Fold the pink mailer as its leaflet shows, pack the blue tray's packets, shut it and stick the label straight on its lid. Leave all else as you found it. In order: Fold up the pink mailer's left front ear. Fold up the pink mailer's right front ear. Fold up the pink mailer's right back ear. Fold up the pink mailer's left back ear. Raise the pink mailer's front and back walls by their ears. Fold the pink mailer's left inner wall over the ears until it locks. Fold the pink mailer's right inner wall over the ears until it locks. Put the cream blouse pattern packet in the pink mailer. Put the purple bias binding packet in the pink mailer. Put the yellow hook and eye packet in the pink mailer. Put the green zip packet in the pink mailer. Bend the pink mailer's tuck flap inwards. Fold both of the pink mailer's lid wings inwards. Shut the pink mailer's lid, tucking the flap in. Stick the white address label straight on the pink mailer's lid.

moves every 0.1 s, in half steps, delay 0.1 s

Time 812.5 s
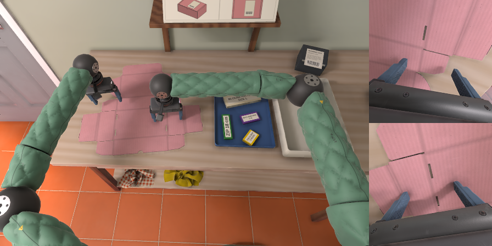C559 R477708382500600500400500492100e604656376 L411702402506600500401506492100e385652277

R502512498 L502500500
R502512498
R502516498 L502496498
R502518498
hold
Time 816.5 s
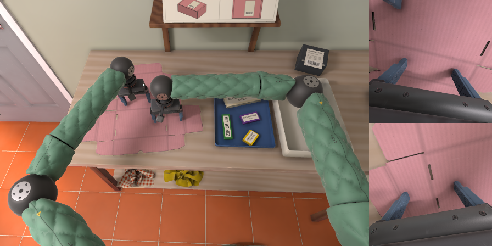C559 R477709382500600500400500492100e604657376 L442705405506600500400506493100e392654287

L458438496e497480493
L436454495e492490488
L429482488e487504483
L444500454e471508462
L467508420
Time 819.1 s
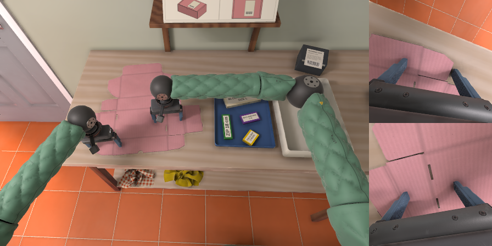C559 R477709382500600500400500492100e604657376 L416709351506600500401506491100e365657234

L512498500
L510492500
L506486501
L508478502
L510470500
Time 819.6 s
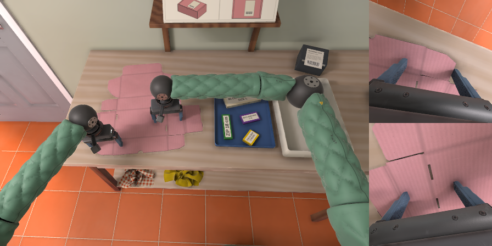C559 R477709382500600500400500492100e604658376 L417707351506600500401506491100e365657234

L514466501
L516466501e505486515
L522466502
L526466503
L532468502
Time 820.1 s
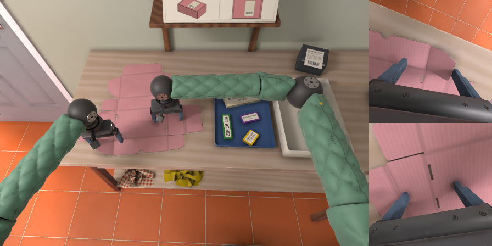C559 R478709382500600500400500492100e604658376 L421698351505600500401505491100e366652236

L534472503
L538480503
L540486504
L542496504
L546508503
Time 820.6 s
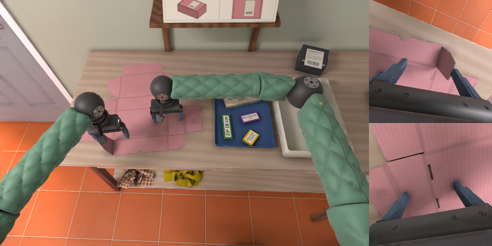C559 R478709382500600501400500492100e604658376 L429693352505600500401505491100e368650240

L548518503
L548528503
L550540504e507514524
L552552504e506520522
L542566504
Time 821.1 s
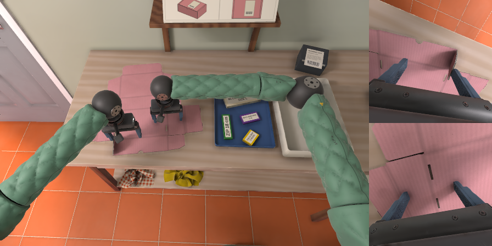C559 R478709382500600501400500492100e603658376 L441693353502600500400502491099e370649248

L528574502
L520552500
L517532497
L509504498
L500478498
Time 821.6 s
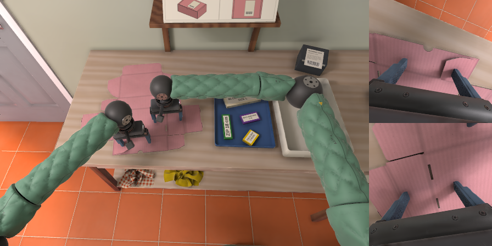C559 R477709382500600500400500492100e604658376 L446707353505600500400505491100e371655250

L482452498
R502516498 L460438496
R502504498 L438456492e488486467
R502486498 L425480497
R502470498 L433502528500500502500
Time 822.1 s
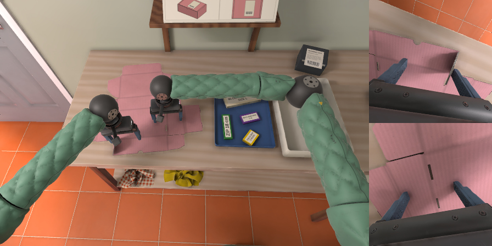C559 R477709382500600500400500492100e604658376 L435697353506600501401506492100e369652245

R504462493 L456518557499500506500
R515474466500500502500 L465524573500500508500
R523490437499500504500 L465526575500500508500e523506560
R526496422499500506500 L465526575501500506500e525506560
R526494422499500506500 L466524571501500506500e525510558
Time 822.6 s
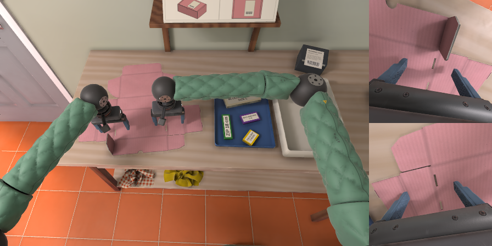C559 R480704373498600500400498492100e607656376 L422703369502600500400502492100e371653251

R522496431499500504500 L479524543
R518498442499500504500 L495520515
R515500458 L502518500
R512498472500500502500 L504516499
R507498485 L502516498
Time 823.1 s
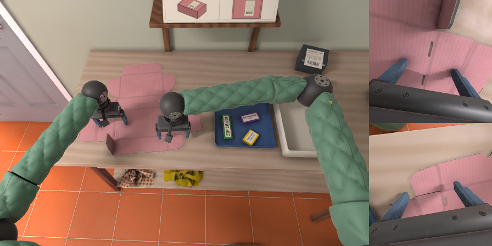C559 R485703358494600500400494492100e612657376 L418709377500600500400500492100e374654258

L502518498
R500500500 L502520498
hold
hold
hold
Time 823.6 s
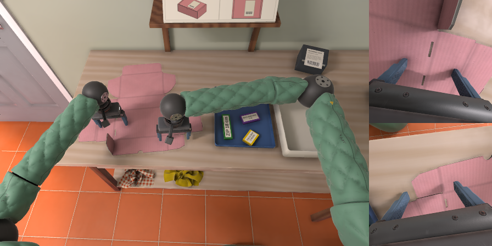C559 R485703357494600500401494492100e612657376 L418709377500600500400500492100e374655258

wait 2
R498514498
R495528497
R496526497e490512500
R498514500e494506501
R496504499 Le504508509
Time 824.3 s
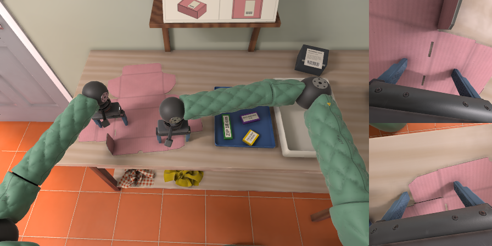C559 R484708356494600500400494492100e611660376 L418709377500600500400500492100e374655258

R494500499
R494500499
R496498499
R496492499
R496486499
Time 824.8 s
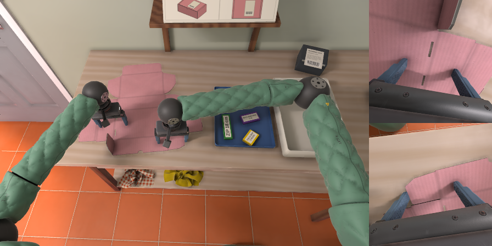C559 R483709356495600500400495492100e610659376 L418709377500600500400500492100e374655258

R496478499
R494472499
R490468498
R486464499
R482464498
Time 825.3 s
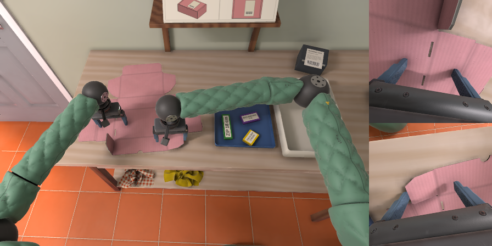C559 R482704356495600500400495492101e608657376 L418709377500600500400500492100e374655258

R478466498
R474470497
R470472498
R466478497
R464486497
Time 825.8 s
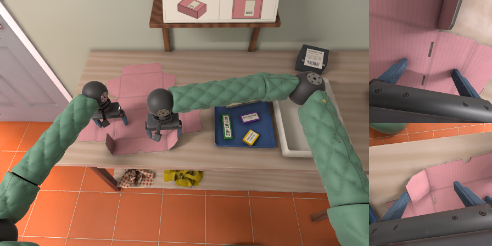C559 R476695356495600500400495492100e602652375 L418709377500600501400500492100e374655258

R462496497
R458508496
R456518497e460516496
R454528497e462520497 Le505512507
R454540497e468528496
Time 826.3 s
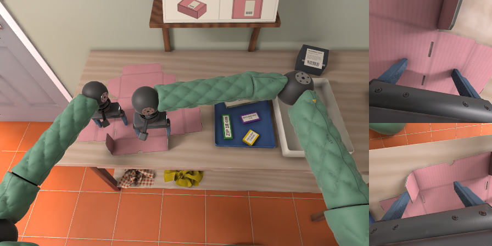C559 R466692355497600500400497492100e591650374 L418709377500600501400500492100e374654258

R456552497
R462564497
R474574499
R484550499
R491532496
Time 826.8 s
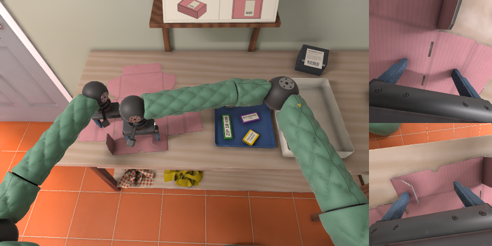C559 R454704354496600499400496492100e581656372 L418709377500600500400500492100e374655259

R498506498
R504478499
R522452500
R544438503e537476507
R566454505e561480510
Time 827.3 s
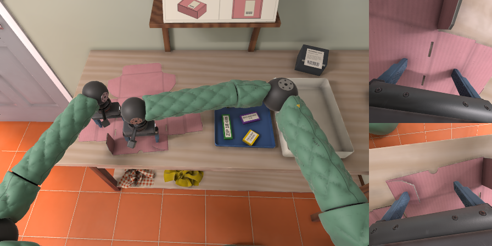C559 R455702354495600500400495492100e583656373 L418709377500600500400500492100e374655259

R577480511
R563500543
R537504579
R524512595
R524512595e524510503
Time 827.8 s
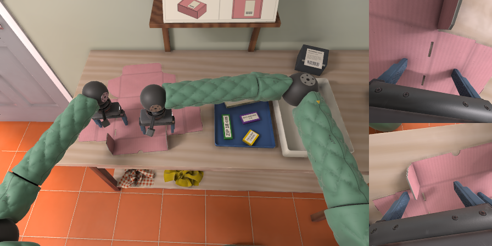C559 R470697364494600500401494492100e599654375 L418709377500600501400500492100e374656258

R524510593
R524510595
R524514595
R524510595
R522508582e502510500
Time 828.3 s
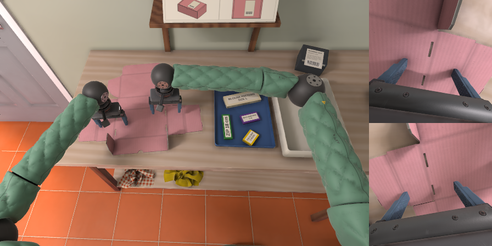C559 R477702393494600499401494492100e605657376 L418709377500600501400500492100e374655258

R519506569e496504499 Le504516511
R514504552
R508504530
R505496515
hold
